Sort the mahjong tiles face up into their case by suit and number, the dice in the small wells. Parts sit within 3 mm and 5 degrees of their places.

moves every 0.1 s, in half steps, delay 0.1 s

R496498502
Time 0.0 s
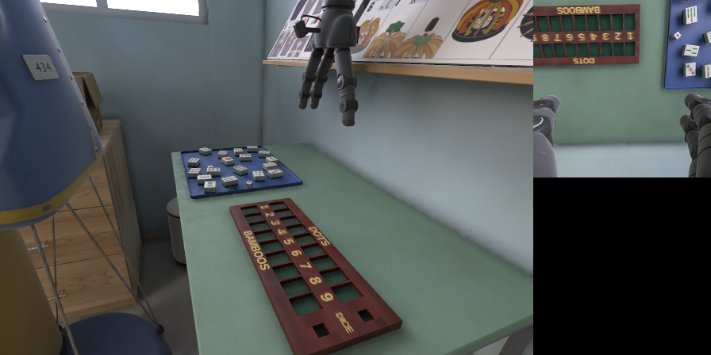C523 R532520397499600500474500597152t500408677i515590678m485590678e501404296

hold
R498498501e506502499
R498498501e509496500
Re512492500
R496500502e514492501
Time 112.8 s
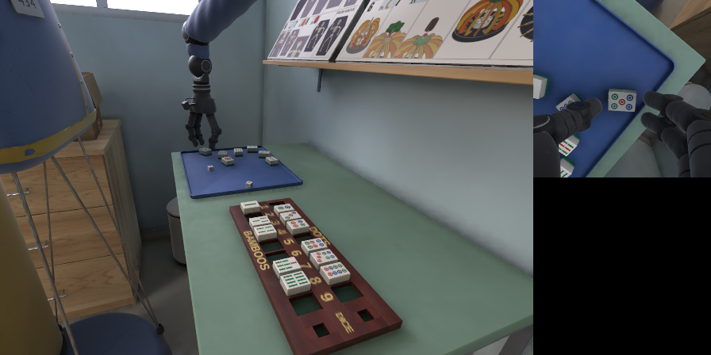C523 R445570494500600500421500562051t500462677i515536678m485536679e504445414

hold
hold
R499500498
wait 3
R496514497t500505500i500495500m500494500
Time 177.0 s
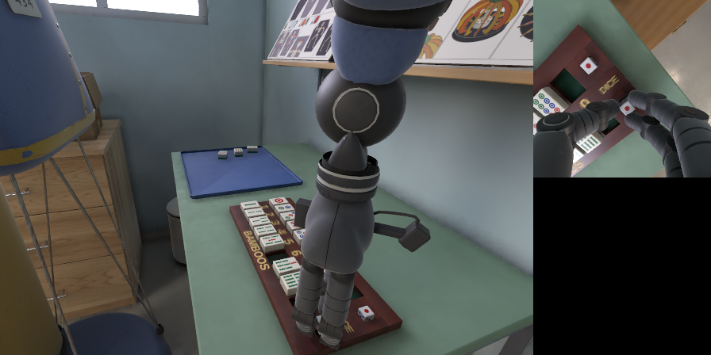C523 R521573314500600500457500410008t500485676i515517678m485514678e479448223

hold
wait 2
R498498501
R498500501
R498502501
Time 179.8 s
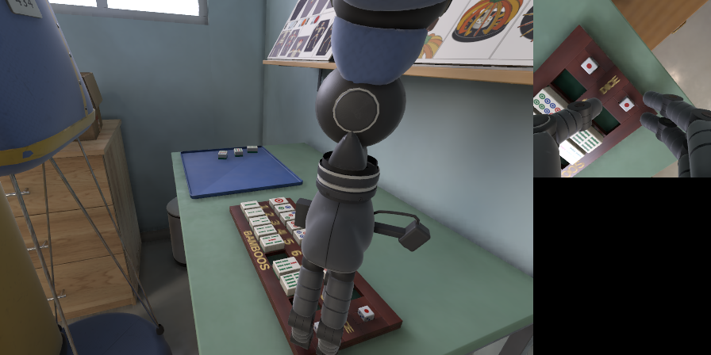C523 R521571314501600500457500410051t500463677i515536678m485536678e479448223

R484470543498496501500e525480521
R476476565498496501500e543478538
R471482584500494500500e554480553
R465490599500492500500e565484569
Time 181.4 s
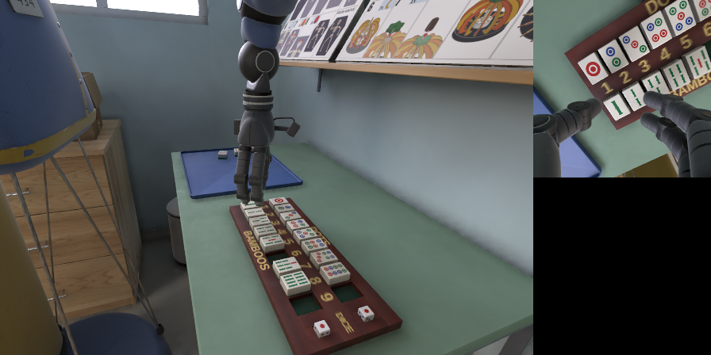C523 R495565390500600500476500403051t500463677i515536678m485536678e525437297

R461496608502492499500e518506618
R461498608502492499500e513506616
R461498608502492499500e506506615
R461498608500492500500e502510613
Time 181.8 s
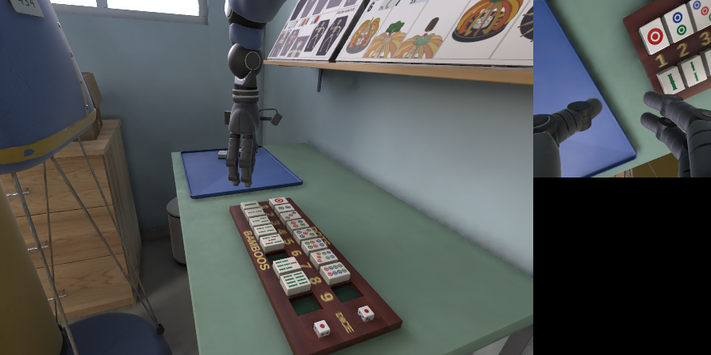C523 R486565416500600500483500401051t500463677i515536678m485536678e530437331

R461498608500492500500e497506611
R461498608502492499500
R461498608502492499500
R461496608503492501500
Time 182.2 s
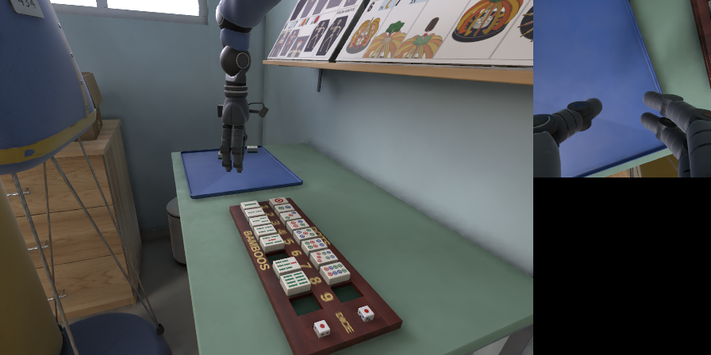C523 R479565436500600499488499401051t500463677i515536678m485536678e529438351

R461496608503490501500
R463498607502490499500e471498602
R463498607502492499500e456466612
R461498608500492500500e451464611
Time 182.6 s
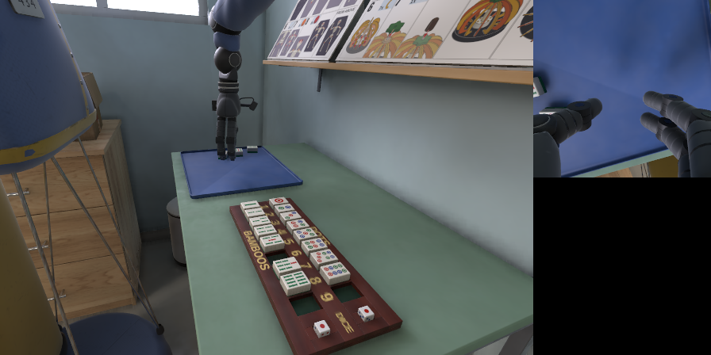C523 R472565459500600500495500400051t500463677i515536678m485536678e524439374

R463504600502492499500e458490594
R468516588502494499500
R477520567502496499500
R484520543
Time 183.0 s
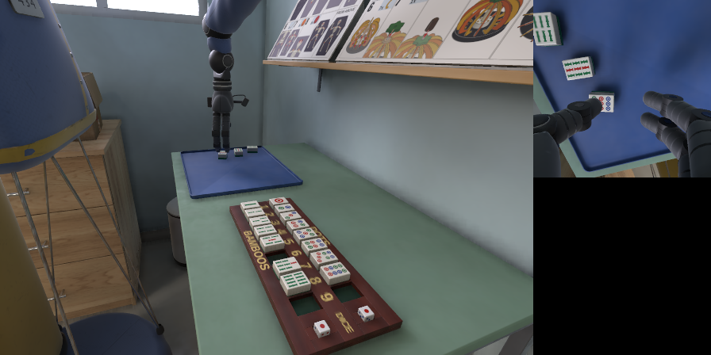C523 R464567480500600499500499400051t500463677i515536678m485536678e514435396

R490514524503498501500
hold
hold
hold
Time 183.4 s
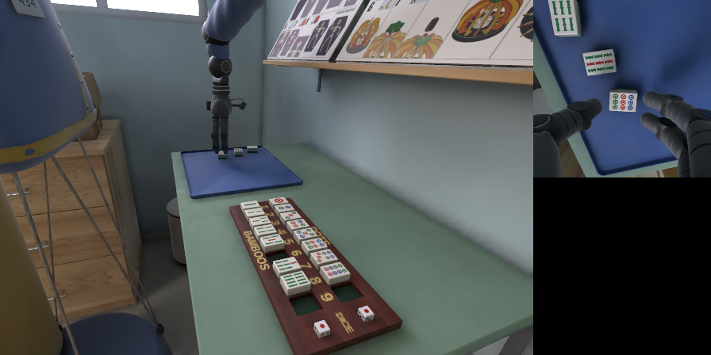C523 R462570487499600500502500400051t500463677i515536678m485536678e511439402

hold
hold
R499500498
hold
hold
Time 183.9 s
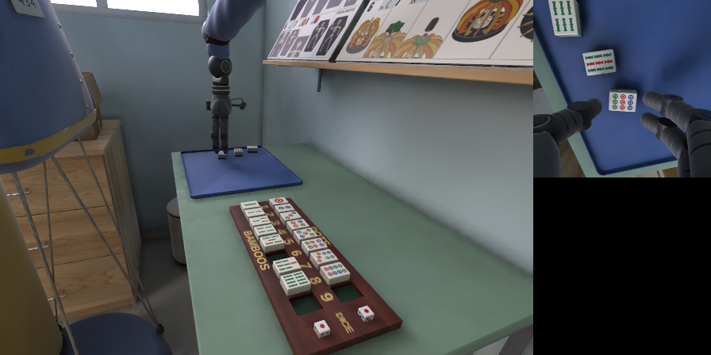C523 R462570486500600500502500400051t500463677i515536678m485536678e511439401

hold
R498516501t500506500i500495500m500495500
R498530501
R498526501t500506500i500495500m500494500
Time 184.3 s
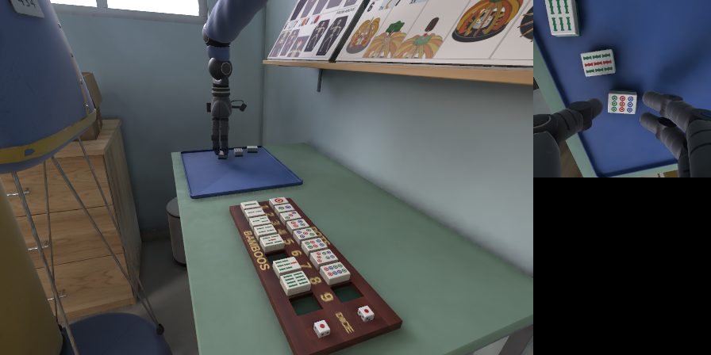C523 R462573486500600500502500400046t500465677i515534678m485534678e512440401

R497510499t500506500i500495500m500495500
R497502499t500506500i500495500m500495500
Rt500501500i500495500m500499500
Rt500503499i500498499m500498499
R499498498t500506498i500496499m500495499
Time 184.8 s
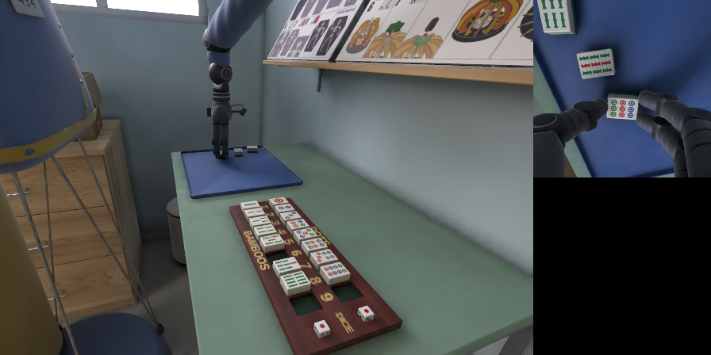C523 R462575486500600500502500400037t500470677i515529679m485529679e512442402

R499488498t500508498
R499476498i500495499m500495499
R500464496499502498500
R504458486499504498500m500494498
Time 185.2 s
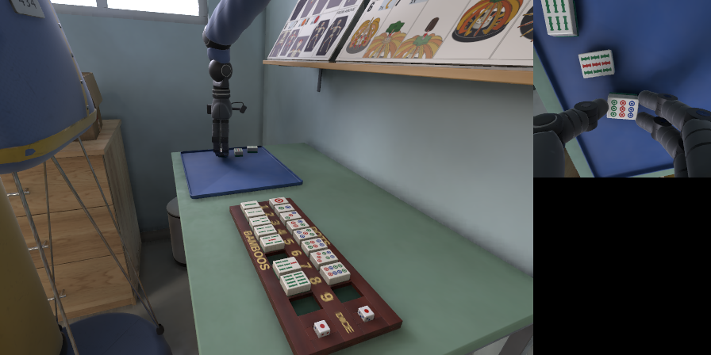C523 R463571486500600500501500400036t500471677i515530678m485529678e512439401

R512460468500508500500
R522468449500512500500
R532478428500516500500
R538486411500518500500e538488411
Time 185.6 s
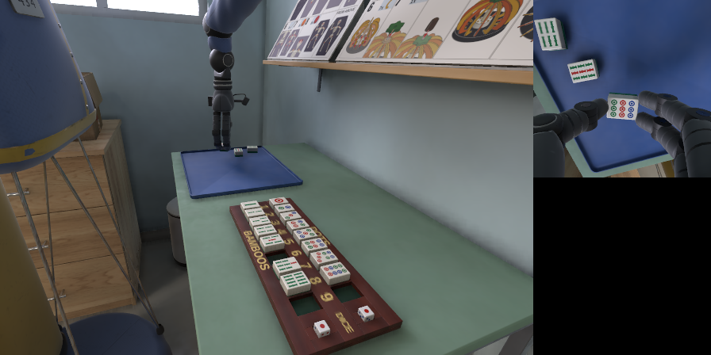C523 R466565478500600500495500400036t500471677i515529678m485529678e515436394

R542492402498522501500e540490398
R545494398498524501500e537496396
R545496398498524501500e534500391
R545498398500522500500e528500389
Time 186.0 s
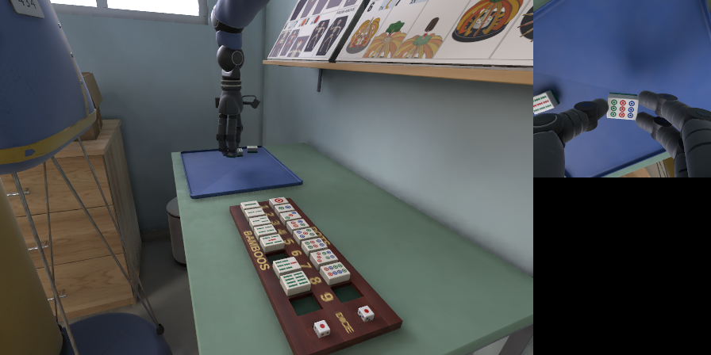C523 R476563457500600501478501402036t500471677i515529678m485529678e523434374

R545500398498524501500e525500386
R545498398497524499500
R545498398497524499500
R545498398498522501500
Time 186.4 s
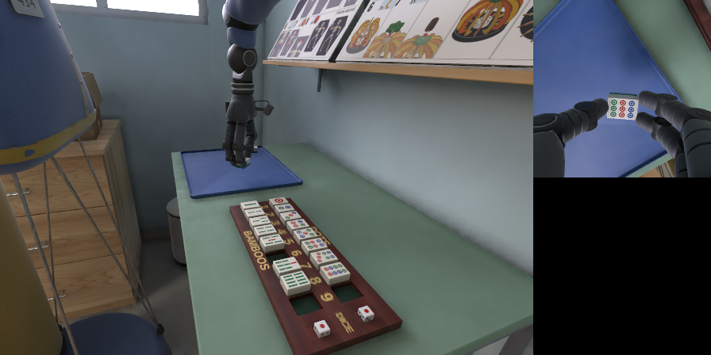C523 R487564432500600501460501408036t500471677i515529678m485529678e529433343

R543498399498522501500e503498380
R543498399499524498500e498500383
R543498399499524498500e492502381
R545498398498524501500e487502375
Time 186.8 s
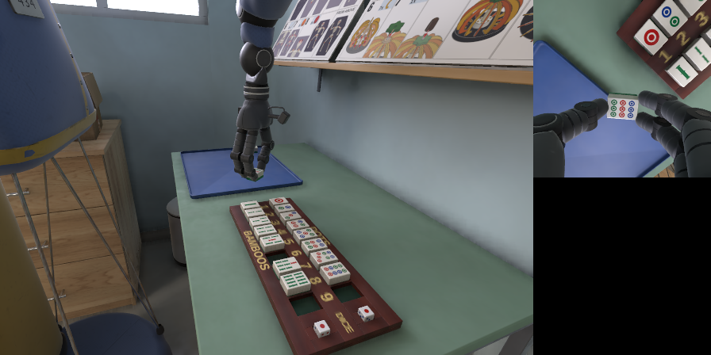C523 R496563413500600501446501416036t500471677i515529678m485529678e529433324

R545498398498524501500e480502379
R547496397497524499500e475504379
R545498398499522498500e469506380
R543498399500522500500e463506381
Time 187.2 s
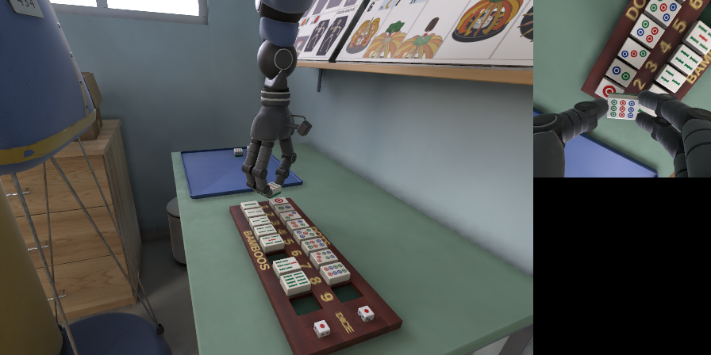C523 R506564390500600500432500426036t500471677i515529678m485529678e525433297

R543496399498524501500e459510388
R543496399497524499500e456512390
R546498400499524498500e451508397
R545498398499524498500e446508397
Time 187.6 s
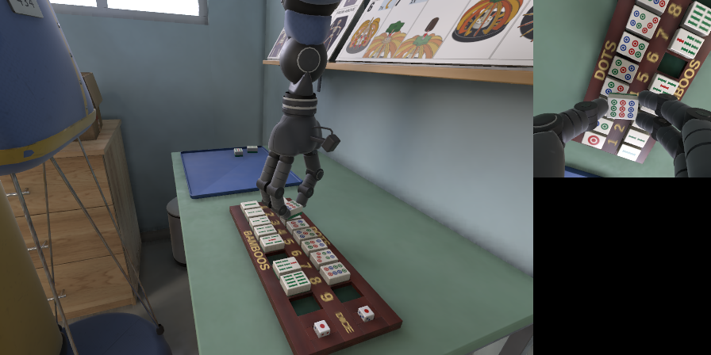C523 R517564366500600501419500441036t500471677i515529678m485529678e513435267

R543498399500524500500e444512405
R543496399498522501500
R543496404497522499500
R540496410499522498500
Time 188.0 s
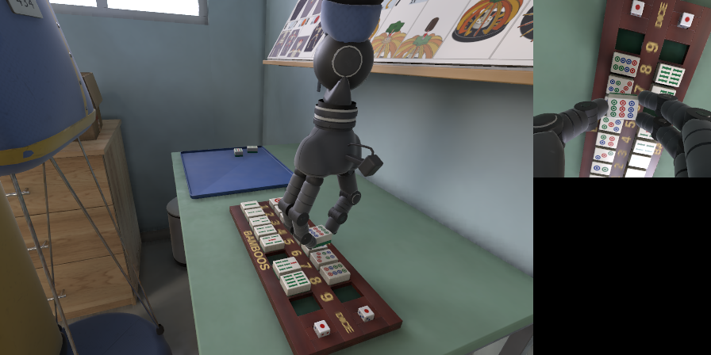C523 R526564344499600501410500456036t500471677i515529678m485529678e501437247

R534500425499518498500e456510444
R526502438497514499500
R517512464497510499500
R507522480
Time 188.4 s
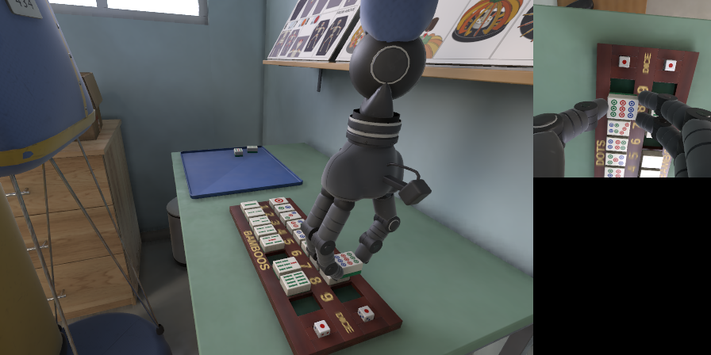C523 R533565330500600500406500466036t500471677i515529678m485529678e494439238

R501528493
R499526498
R498516501
hold
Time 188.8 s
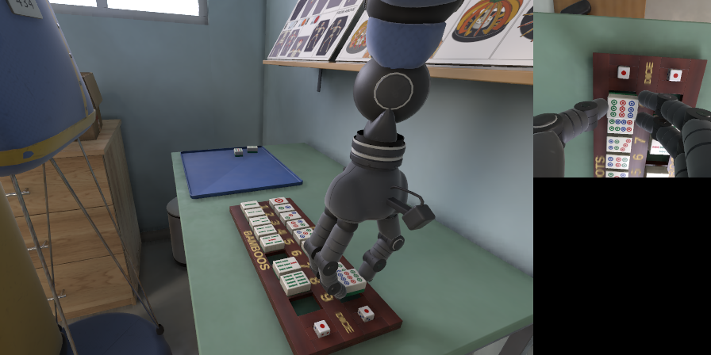C523 R533571329500600500406500466036t500471677i515529678m485529678e494442238

hold
hold
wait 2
R497496504
hold
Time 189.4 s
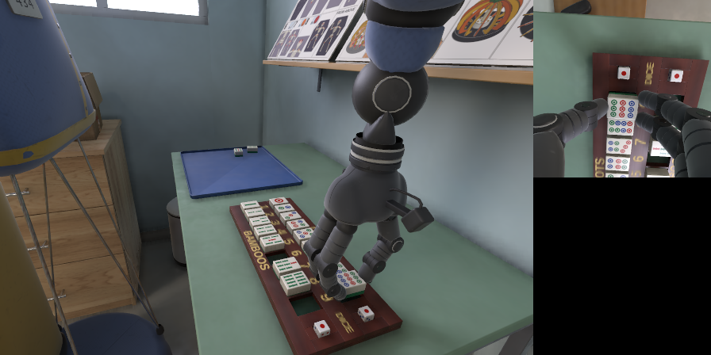C523 R533571329500600500406500466036t500471677i515529678m485529678e495442238

hold
hold
R498500501500498500500
R500504500500496500500i500494498m500495499
R500506500
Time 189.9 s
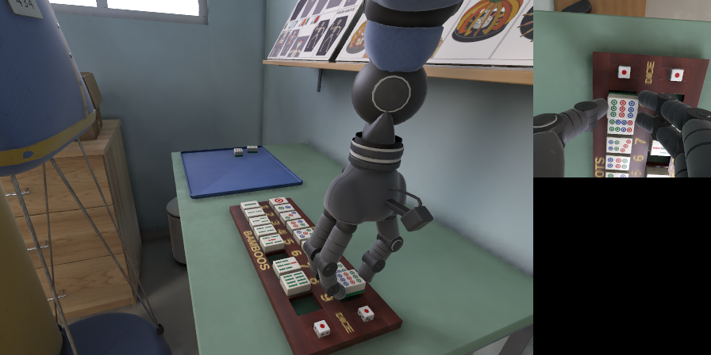C523 R533571329500600500406500465036t500471677i515529678m485529678e495442238

R498506501
R496506502
R496506502
R496504502
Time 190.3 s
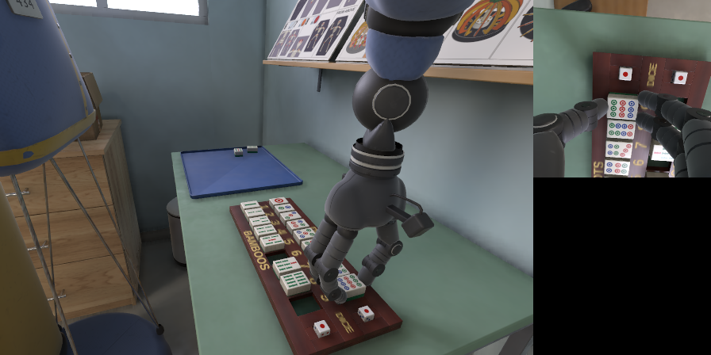C523 R533573329500600500407500464036t500471677i515529678m485529678e495443239

hold
hold
hold
Rt500503499i500497500m500498500
Rt500499500i500499500m500499500
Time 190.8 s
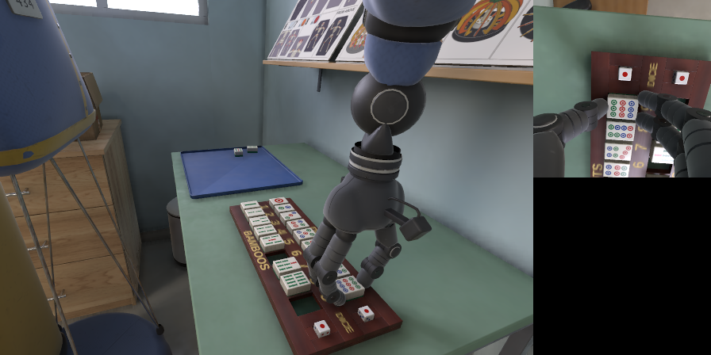C523 R533574329500600500407500464036t500471677i515529678m485529678e495444239

R499496503t500498500i500502500m500501500
Rt500497500i500503500m500503500
R498496501t500497500i500504500m500504500
Rt500493500i500506500m500507500
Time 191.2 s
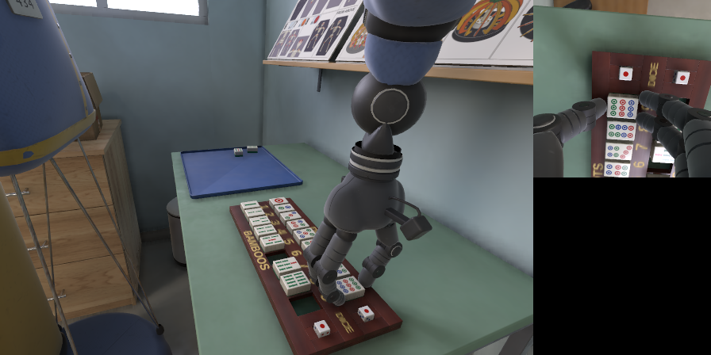C523 R533574329500600500407500464041t500468677i515531678m485531678e495444239

Rt500495500i500504500m500505500
hold
hold
hold
R496490502
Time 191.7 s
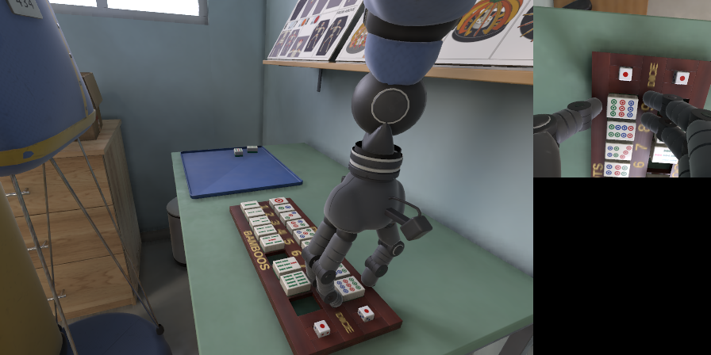C523 R533574329500600500407500464051t500463677i515536678m485536679e495444239

R496476502
R496466509500498500500e496484497
R491466521500496500500e504482507
R485470540500490500500e516484521
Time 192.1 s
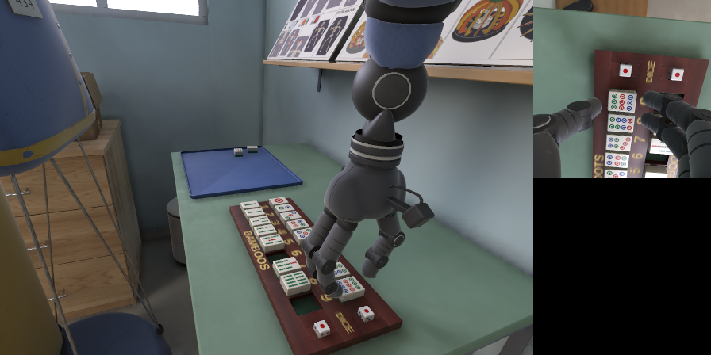C523 R533568331500600500407500463051t500463677i515536678m485536679e495440239

R476476561500484500500e529486541
R471484582500480500500
R466492596500478500500
R462496602500476500500
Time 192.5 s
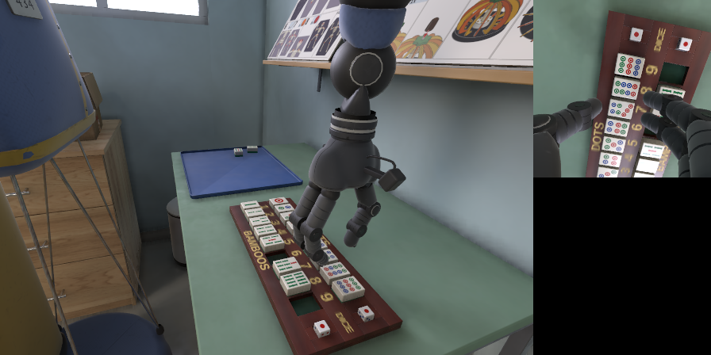C523 R528565344500600500412500453051t500463677i515536678m485536679e501438247

R461498603500474500500e555490589
R462498605500474500500e553488594
R462496605500474500500e549492594
R461498603501476502500e543500592
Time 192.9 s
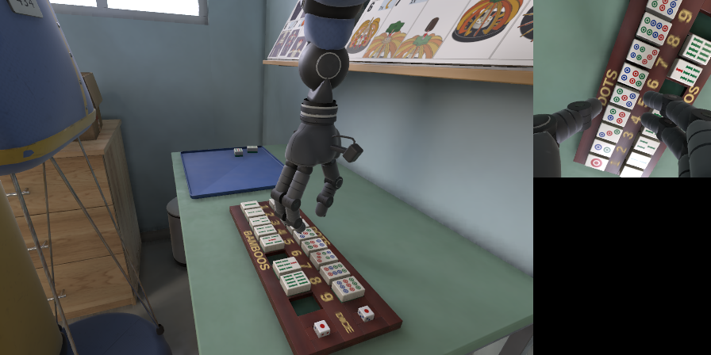C523 R521566366500600499422500437051t500462677i515536678m485536679e513435267

R462496605503476501500e539500593
R462498605502474499500e537500601
R462498605500474500500e534500604
R461496603500474500500e529502603
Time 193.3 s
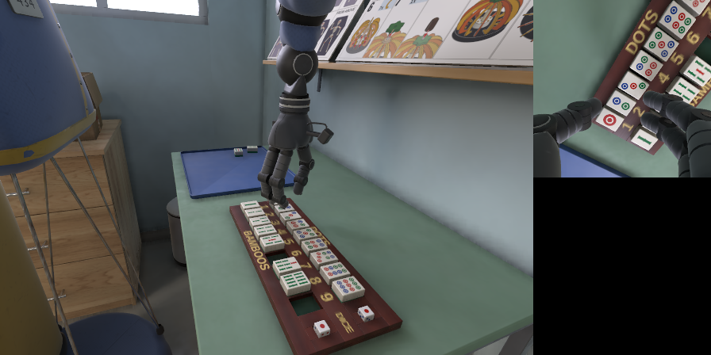C523 R513566389500600500436500423051t500463677i515536678m485536679e522434289

R461496603500474500500e524502603
R462498605502474499500e519504606
R463498604502476499500e513504604
R462496602501476502500e508502603
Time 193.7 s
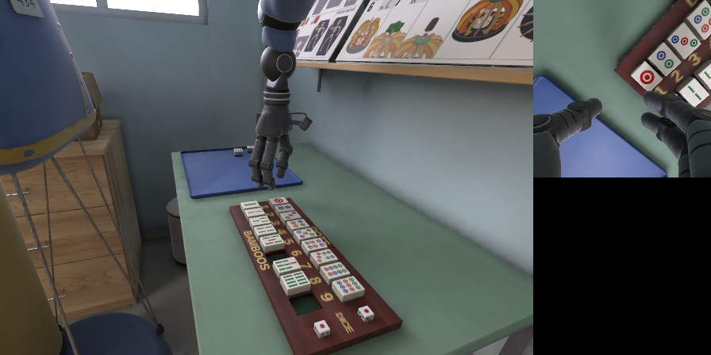C523 R505565411501600500451500413051t500462677i515536678m485536679e528433314

R461498603501474502500
R462498605502474499500
R462498602502476499500
R461496603500476500500e491502605
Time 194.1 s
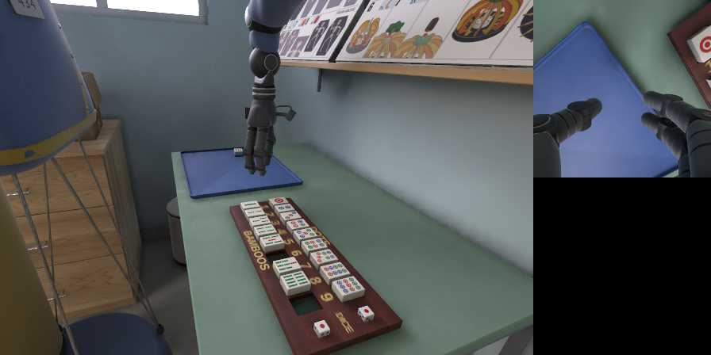C523 R498565433500600500469500405051t500462677i515536678m485536679e529434338

R462496605500474500500e487500605
R462498605502474499500e481500604
R461500603502474499500
R462498602502476499500
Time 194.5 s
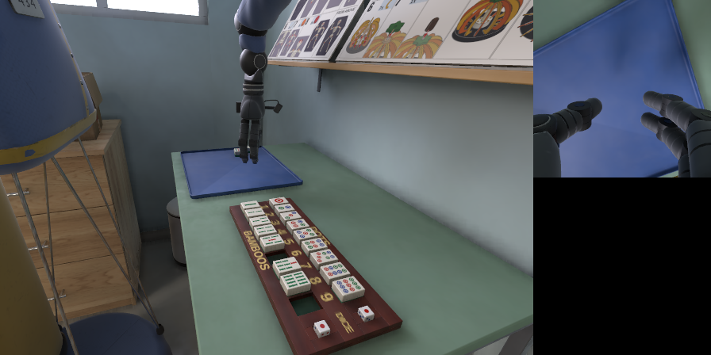C523 R489565458500600499489499401051t500462677i515536678m485536679e524433367

R463496604502476499500
R462496605502474499500
R462498605502474499500
R464504597502476499500
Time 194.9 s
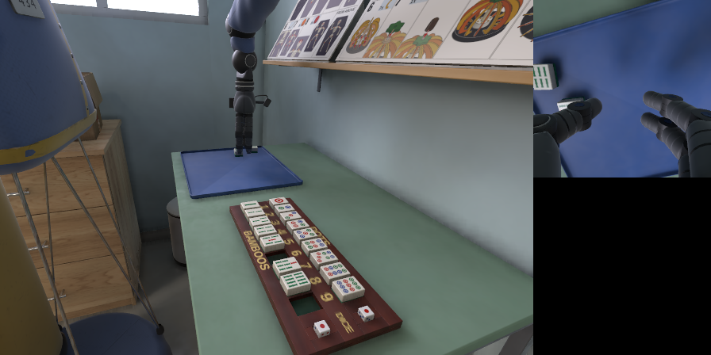C523 R481565480500600500508500400051t500462677i515536678m485536679e517435389

R468516583502480499500e463514579
R475522563502484499500e470514562
R483520544502490499500
R490512524502494499500
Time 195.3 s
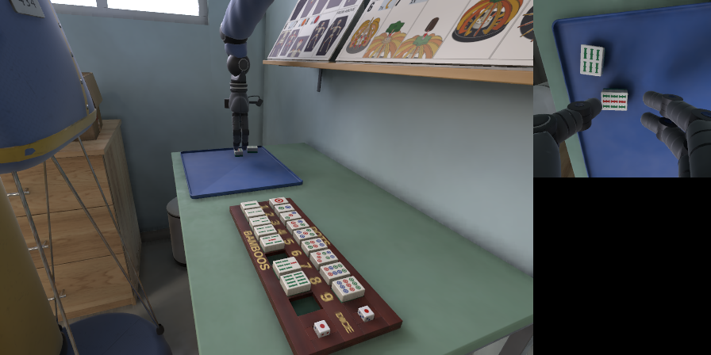C523 R476569493500600499520499402051t500462677i515536678m485536679e511436401

hold
hold
R499498498
hold
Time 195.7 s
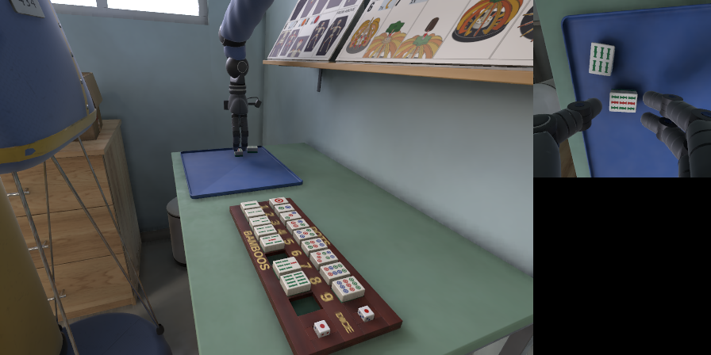C523 R476570495500600500521500402051t500462677i515536678m485536679e510437404

hold
hold
R498500496
hold
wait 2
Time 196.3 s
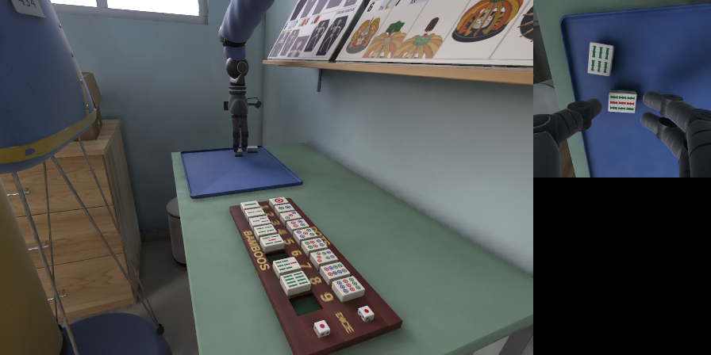C523 R476571495500600500521500402051t500462677i515536678m485536679e510438403

R498514501t500506500i500494500m500494500
R498528501
R498524501t500506500m500494500
R498508501t500506500i500494500m500494500
